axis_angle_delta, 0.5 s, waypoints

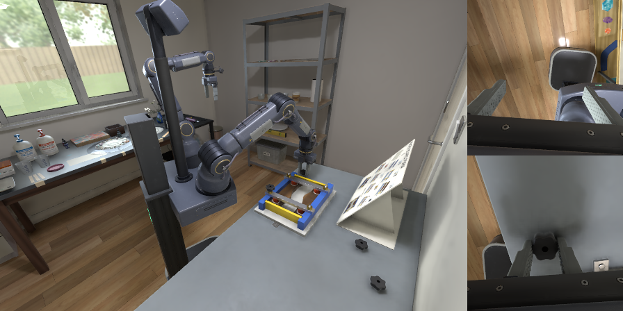R 595 -193 21, 0 0 -100, 22 -98 0, 34. L 311 320 414, 0 0 -100, 0 -100 0, 110. Base. Camera -239 -885 653, 44 78 -44, 85 -52 -6

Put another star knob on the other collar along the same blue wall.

right position: -2.6 -0.6 9.9; rotation: 0.00 -0.01 1.00 25.2; gripper: 0.0
left position: 0.0 0.0 0.0; rotation: 0.71 -0.71 -0.01 0.1
base: 0.0 0.0 0.0
